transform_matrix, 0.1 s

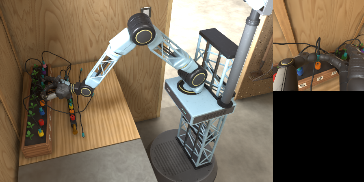R 922 -207 1091, 87 -44 -21, -45 -89 -3, 4, tips 0 -16 157, 30 95 176, 0 12 159, -30 94 176. Base. Camera 822 1015 2073, -28 -70 -66, -93 36 2
matrix: 0.177 -0.453 0.874 0.922 -0.124 -0.891 -0.436 -0.207 0.976 -0.031 -0.214 1.091; gripper: 0.004; thumb: 0.000 -0.016 0.157; index: 0.030 0.095 0.176; middle: 0.000 0.012 0.159; ring: -0.030 0.094 0.176
base: 0.000 0.000 0.000

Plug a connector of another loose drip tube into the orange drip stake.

matrix: 0.101 -0.451 0.887 0.938 -0.062 -0.892 -0.447 -0.218 0.993 -0.010 -0.118 1.070; gripper: 0.000; thumb: 0.000 0.008 0.141; index: 0.030 0.096 0.176; middle: 0.000 -0.025 0.129
